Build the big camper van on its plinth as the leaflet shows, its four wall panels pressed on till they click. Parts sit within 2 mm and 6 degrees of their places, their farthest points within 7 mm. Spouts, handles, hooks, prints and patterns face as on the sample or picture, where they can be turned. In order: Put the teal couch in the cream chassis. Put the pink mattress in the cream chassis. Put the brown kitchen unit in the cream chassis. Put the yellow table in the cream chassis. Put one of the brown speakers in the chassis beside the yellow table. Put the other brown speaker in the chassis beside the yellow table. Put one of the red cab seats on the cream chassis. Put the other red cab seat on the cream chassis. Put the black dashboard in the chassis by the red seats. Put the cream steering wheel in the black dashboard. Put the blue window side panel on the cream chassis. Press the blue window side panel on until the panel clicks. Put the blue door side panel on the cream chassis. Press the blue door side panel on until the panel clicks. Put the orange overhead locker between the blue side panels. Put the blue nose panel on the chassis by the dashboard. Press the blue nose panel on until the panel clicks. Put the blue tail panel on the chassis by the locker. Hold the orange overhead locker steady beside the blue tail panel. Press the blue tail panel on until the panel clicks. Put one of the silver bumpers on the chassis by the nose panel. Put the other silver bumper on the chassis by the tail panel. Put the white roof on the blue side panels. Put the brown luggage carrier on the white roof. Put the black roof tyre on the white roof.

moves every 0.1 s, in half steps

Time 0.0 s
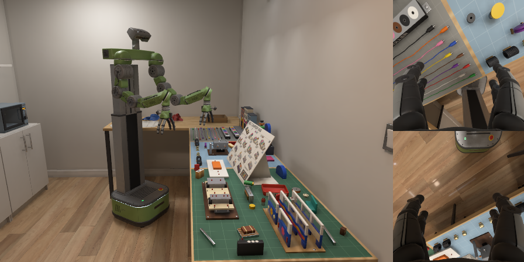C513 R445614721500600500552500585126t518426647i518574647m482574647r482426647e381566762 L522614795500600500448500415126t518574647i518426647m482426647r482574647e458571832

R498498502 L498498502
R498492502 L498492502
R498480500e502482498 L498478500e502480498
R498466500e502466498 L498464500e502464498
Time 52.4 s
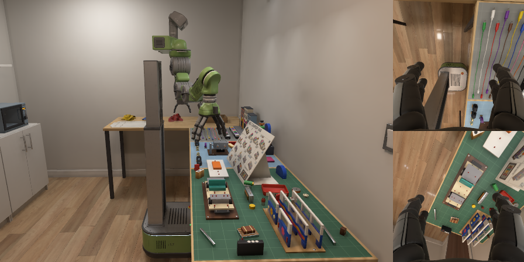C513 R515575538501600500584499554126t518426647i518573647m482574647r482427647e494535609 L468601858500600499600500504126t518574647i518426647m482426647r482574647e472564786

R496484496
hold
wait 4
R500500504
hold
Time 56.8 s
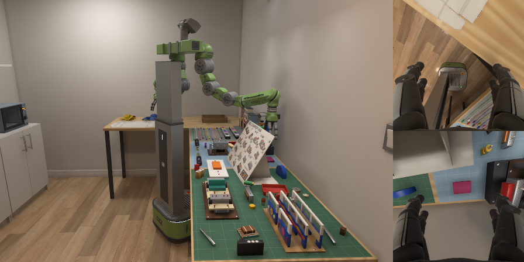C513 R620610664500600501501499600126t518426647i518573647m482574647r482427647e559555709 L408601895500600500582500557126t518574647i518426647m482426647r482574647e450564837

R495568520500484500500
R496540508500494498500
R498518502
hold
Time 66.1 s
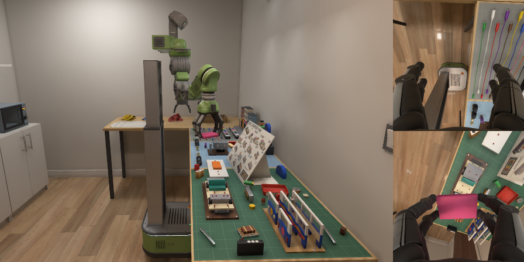C513 R514573537500600499589500546075t518451647i518543647m482544647r482453647e493533608 L468601858500600499600500503126t518574647i518426647m482426647r482574647e472564786

R507536516500506500500
R514564525500514500500
R518584535500520500500
R523600543500526500500
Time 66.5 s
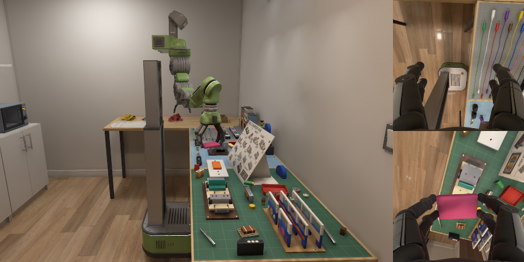C513 R517588543500600500593500536075t518451647i518543647m482544647r482453647e494544613 L468601858500600500600500503126t518574647i518426647m482426647r482574647e472564786

R523602543500528500500
R523602545500530500500
R523602545498530500500
R523602543498528498500
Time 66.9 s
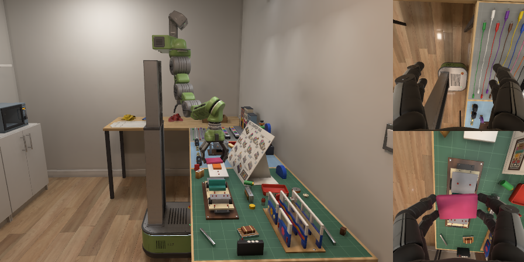C513 R522611552499600500599501514075t518451647i518543647m482544647r482453647e494558622 L468601858500600499600500503126t518574647i518426647m482426647r482574647e472564786

R520600539500526498500
R516588531500518498500
R509572521500512500500
R503550510
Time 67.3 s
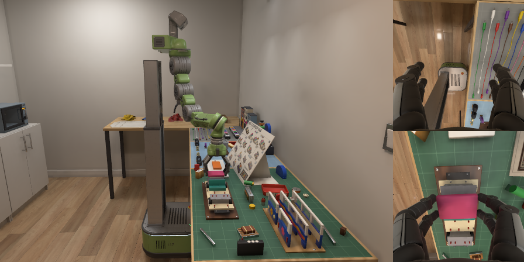C513 R525629558499600500600501502075t518451647i518543647m482544647r482453647e494566628 L468601858500600499600500503126t518574647i518426647m482426647r482574647e472564786

R500528502
R500512502
hold
hold
R498496500
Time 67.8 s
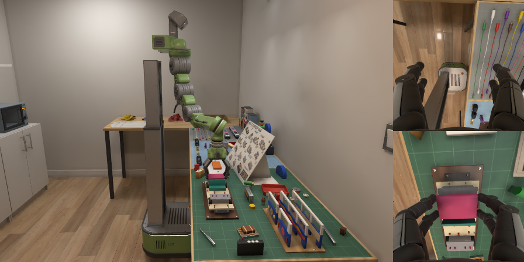C513 R526632558500600500600500502075t518451647i518543647m482544647r482453647e494566628 L468601858500600499600500503126t518574647i518426647m482426647r482574647e472564786

hold
hold
hold
R498498500
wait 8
R500504500500500498500
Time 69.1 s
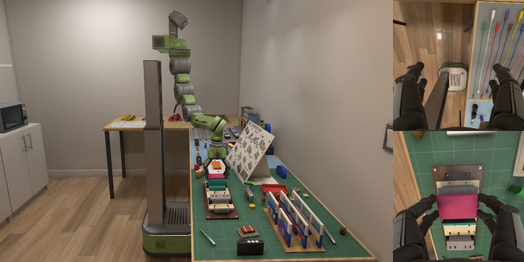C513 R526632558500600500600500502075t518451647i518543647m482544647r482453647e494566628 L468601858500600499600500503126t518574647i518426647m482426647r482574647e472564786

R502510500
R500512500
R500512500
R498512500
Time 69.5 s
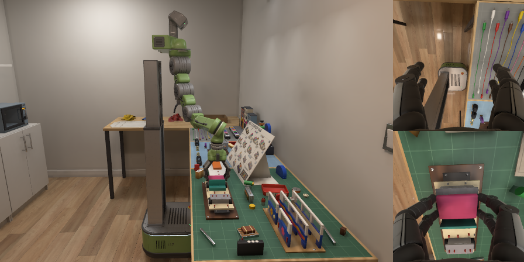C513 R526635558500600500600500502075t518451647i518543647m482544647r482453647e494566628 L468601858500600499600500503126t518574647i518426647m482426647r482574647e472564786

R498510500
hold
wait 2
Rt500504500i500489499m500488499r500515499
Rt500501500i500496500m500496500r500505500
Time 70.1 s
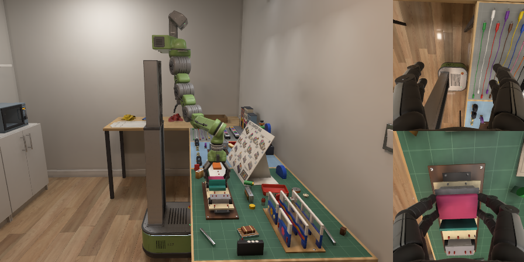C513 R526635558500600500600500502077t518450647i518544647m482545647r482452646e495566628 L468601858500600499600500503126t518574647i518426647m482426647r482574647e472564786

Rt500499500i500501500m500501500r500499500
Rt500499500i500501500m500501500r500499500
Rt500498500i500502500m500502500r500499500
Rt500498500i500502500m500502500r500498500
Rt500496500i500506500m500506500r500496500
Rt500498500i500507500m500506500
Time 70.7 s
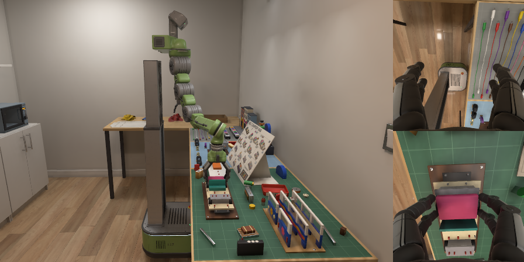C513 R526636558500600500600500502083t518448647i518547647m482548647r482449646e494566628 L468601858500600499600500503126t518574647i518426647m482426647r482574647e472564786

Rm500505500r500498500
Rt500501500
hold
hold
R500496502
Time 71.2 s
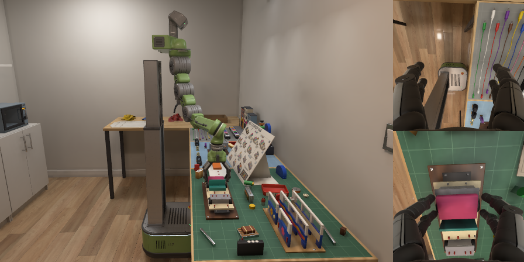C513 R526636558500600500600500502088t518448647i518552647m482552647r482447646e494566628 L468601858500600499600500503126t518574647i518426647m482426647r482574647e472564786

R500484502
R498472502
R498470502
R498474502
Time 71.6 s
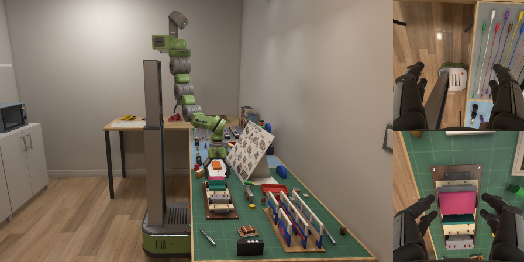C513 R526631558501600500600499502088t518448647i518552647m482552647r482447646e494566628 L468601858500600499600500503126t518574647i518426647m482426647r482574647e472564786

R498484500
hold
hold
hold
hold
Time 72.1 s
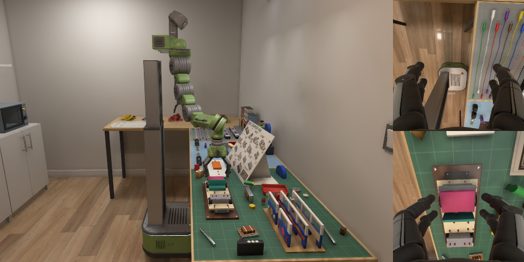C513 R526629558500600500600500502088t518448647i518552647m482552647r482447646e494566628 L468601858500600499600500503126t518574647i518426647m482426647r482574647e472564786

R495490510500504500500t500504500i500498500m500498500r500503500
R487482525500510500500t500506500i500495500m500495500r500505500
R473482554500522500500r500505500
R459484581500534500500i500495500m500495500r500505500
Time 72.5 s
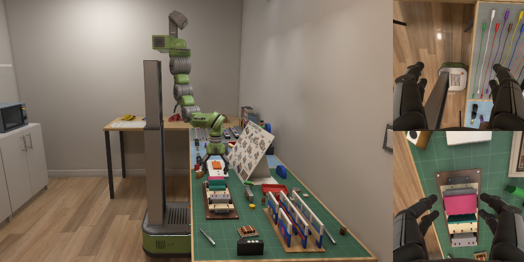C513 R523627563500600500600500493080t518453647i518549647m482549647r482451646e492569634 L468601858500600500600500503126t518574647i518426647m482426647r482574647e472564786

R450484597500546500500
R448484601500552500500
R448486601502554500500t500501500
R450488597502552500500t500506499i500487499m500487499r500513499
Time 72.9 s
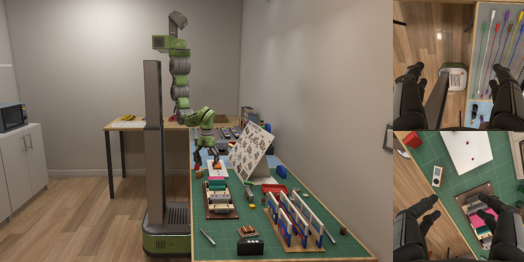C513 R513623584501600499591498459076t518454647i518546647m482546647r482454646e483576654 L468601859500600499600500503126t518574647i518426647m482426647r482574647e472564786

R455494587502542502500t500499500i500499500m500499500r500501500
R464500570504530502500t500504500i500493500m500493500r500507500
R478512541502516502500t500498500i500506500m500506500r500494500
R493520514r500496500
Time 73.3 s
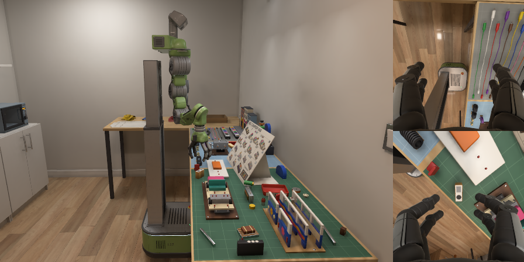C513 R505623599501600499579499439067t518457647i518540647m482540647r482460646e476578668 L468601859500600499600500503126t518574647i518426647m482426647r482574647e472564786

R500516500502502500500t500498500i500505500m500505500
hold
hold
hold
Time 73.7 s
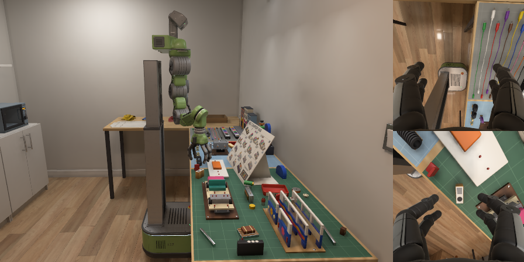C513 R505625599501600500578500438074t518455647i518545647m482545647r482456646e476579669 L468601858500600499600500503126t518574647i518426647m482426647r482574647e472564786

R500520500t500503500i500497500m500497500r500503500
R502542498t500508500i500492500m500492500r500509500
R502566498t500512500i500488500m500488500r500512500
R502576496t500512500i500488500m500488500r500512500
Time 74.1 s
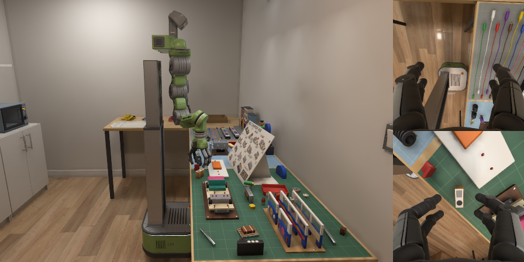C513 R505634599500600500578500438060t518462647i518538647m482538647r482463646e476580669 L468601859500600499600500503126t518574647i518426647m482426647r482574647e472564786

R502560498t500512500i500488500m500488500r500512500
R502538500t500512500i500488500m500488500r500512500
R500518502t500512500i500488500m500488500r500512500
Rt500505500i500495500m500495500r500505500
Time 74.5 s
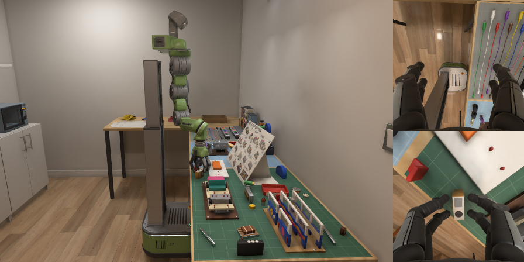C513 R506643598500600500578500438030t518478647i518524647m482524647r482477646e476581669 L468601858500600499600500503126t518574647i518426647m482426647r482574647e472564786

Rt500511496i500485495m500485495r500515495
Rt500503500i500498500m500498500r500502500
Rt500503499i500495499m500495499r500504499
Rt500516493i500477490m500476490r500523490
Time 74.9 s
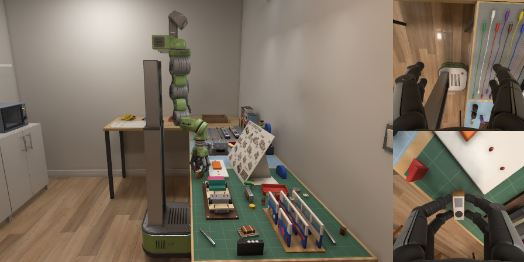C513 R506643598501600500578499438019t518483646i518518646m482518646r482483645e476581669 L468601859500600499600500503126t518574647i518426647m482426647r482574647e472564786

Rt500529483i500459474m500459474r500540475
Rt500532481i500456470m500456470r500543470
Rt500530482i500459472m500459472r500541472
R500500498t500529483i500459473m500459473r500541473
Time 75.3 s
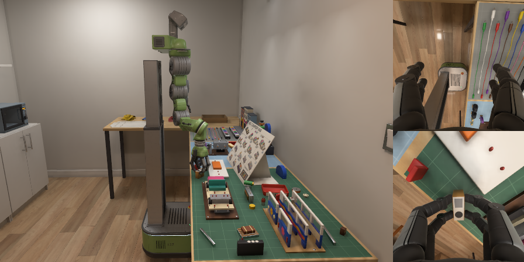C513 R506643598501600500578499438015t518485645i518516645m482516645r482485644e476581669 L468601859500600499600500503126t518574647i518426647m482426647r482574647e472564786

hold
Rt500530483i500458472m500458472
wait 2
R498484500500498502500
R500464498
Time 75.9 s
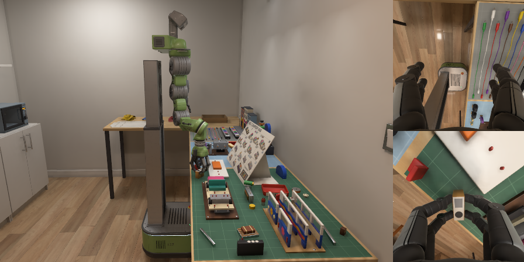C513 R506642598500600500579500438015t518485645i518516645m482516645r482485644e476581669 L468601858500600499600500503126t518574647i518426647m482426647r482574647e472564786

R509438491500490500500
R521418481500482500500
R540420460500474500500
R559436442502470500500
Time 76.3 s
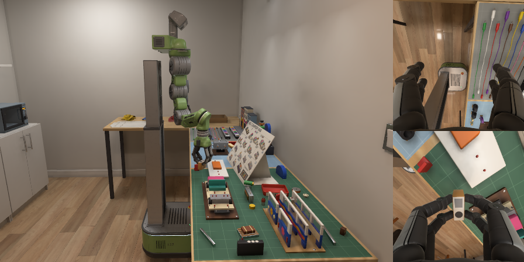C513 R510627594500600499586500448015t518485645i518516645m482516645r482485644e479579663 L468601859500600499600500503126t518574647i518426647m482426647r482574647e472564786

R570454432502468500500
R576464423500468500500
R576468423500468498500
R574470427500470498500
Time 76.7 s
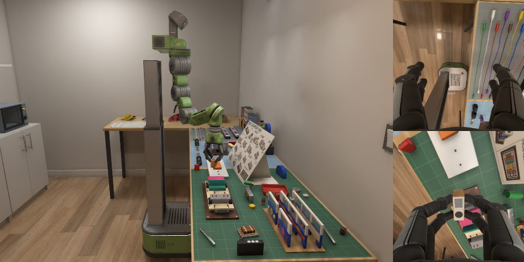C513 R526618578500600500595500470015t518485645i518516645m482516645r482485644e490572644 L468601858500600499600500503126t518574647i518426647m482426647r482574647e472564786

R564472436498474498500
R553478447498482498500
R536484464498488498500
R521488479
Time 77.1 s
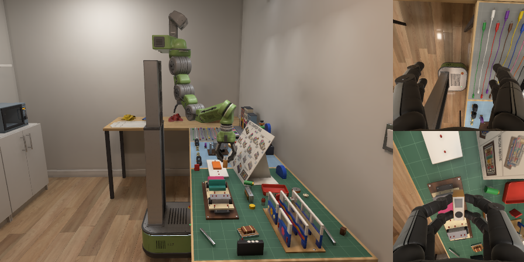C513 R538614567500600500599500485015t518485645i518516645m482516645r482485644e499565631 L468601858500600499600500503126t518574647i518426647m482426647r482574647e472564786

R508494492
Rt500529483
hold
hold
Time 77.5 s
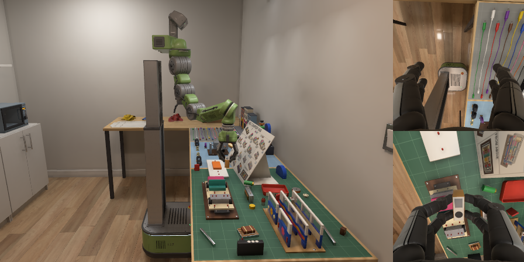C513 R539613565501600500599499485015t518485645i518516645m482516645r482485644e500564630 L468601858500600499600500503126t518574647i518426647m482426647r482574647e472564786

hold
R500500500500498500500 B500499500
B497492500
B492479501
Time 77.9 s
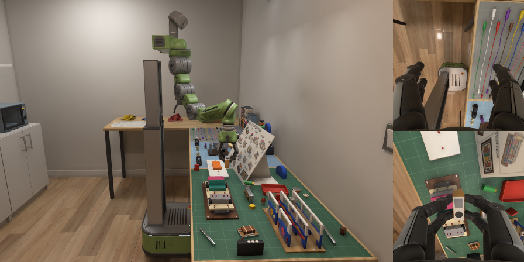C513 R539613564500600499599500486015t518485645i518516645m482516645r482485644e500564629 L467602857500600499600500503126t518574647i518426647m482426647r482574647e471564785

R496500496 B488466501
B485457501
B484453501
B485456501
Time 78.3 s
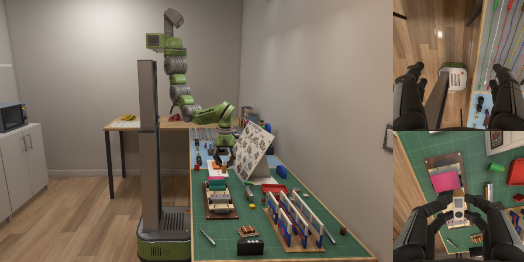C513 R533613544501600500599499486015t518485645i518516645m482516645r482485644e494564612 L460601837500600500600500504126t518574647i518426647m482426647r482574647e466564768

B488465501
B493480501
hold
hold
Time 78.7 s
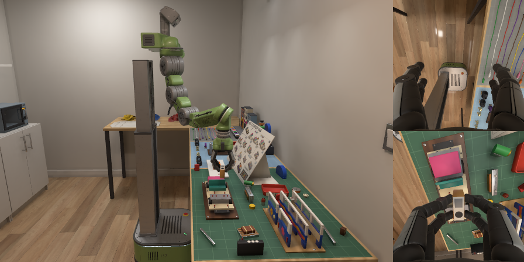C513 R531613537501600500599499487015t518485645i518516645m482516645r482485644e491564603 L457601829500600500600500504126t518574647i518426647m482426647r482574647e462564759

hold
hold
hold
hold
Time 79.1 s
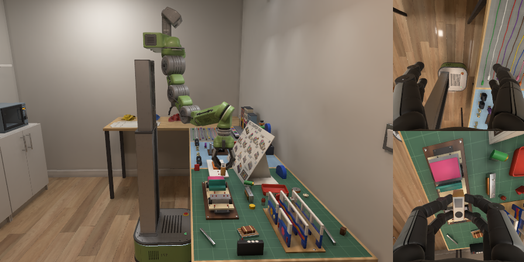C513 R532613539500600500599500487015t518485645i518516645m482516645r482485644e492564603 L458602831500600499600500504126t518574647i518426647m482426647r482574647e462564759

hold
hold
hold
hold
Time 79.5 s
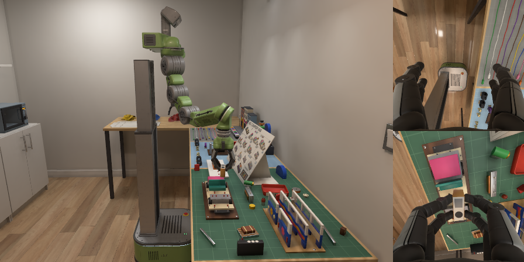C513 R531613538501600500599499487015t518485645i518516645m482516645r482485644e491564603 L458601830500600500600500504126t518574647i518426647m482426647r482574647e462564758

R502508498500496500500
R503526486500492500500
R506548474500484500500
R508562467500476498500
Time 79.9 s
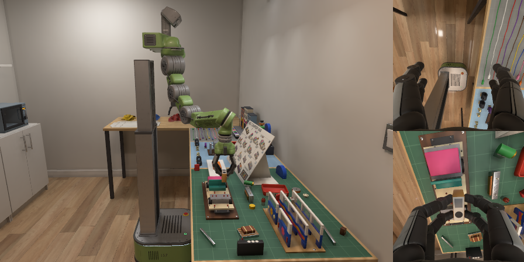C513 R533621534500600500600500495015t518485645i518516645m482516645r482485644e493563601 L458601831500600499600500504126t518574647i518426647m482426647r482574647e462564759

R507560476500480498500
R503550488498488498500
R500534496
R498520502
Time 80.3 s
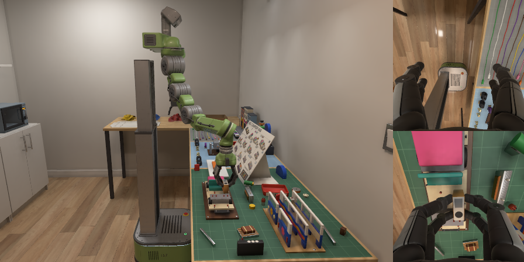C513 R534631531501600500600499503015t518485645i518516645m482516645r482485644e494562598 L458601830500600499600500504126t518574647i518426647m482426647r482574647e462564759

R498506502498500500500
hold
hold
hold
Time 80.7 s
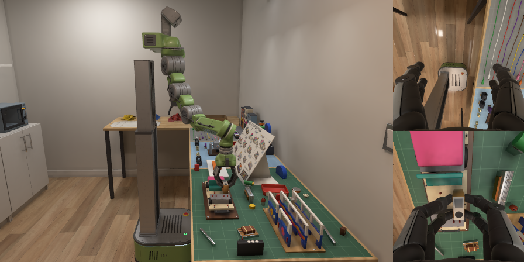C513 R534631531501600499600499503015t518485645i518516645m482516645r482485644e494562598 L458601830500600499600500504126t518574647i518426647m482426647r482574647e462564759

R498498500
hold
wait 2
R498504498500500498500
R498510496
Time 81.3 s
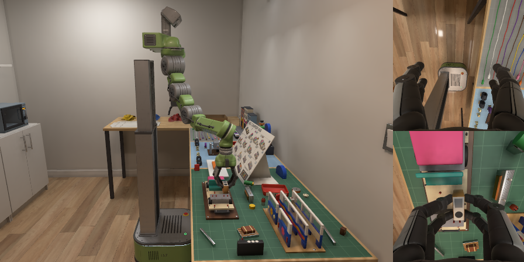C513 R534632531501600499600499503015t518485645i518516645m482516645r482485644e494562598 L458601830500600499600500504126t518574647i518426647m482426647r482574647e462564759

R498512496502500498500
R498512498
R498510500
R498510502
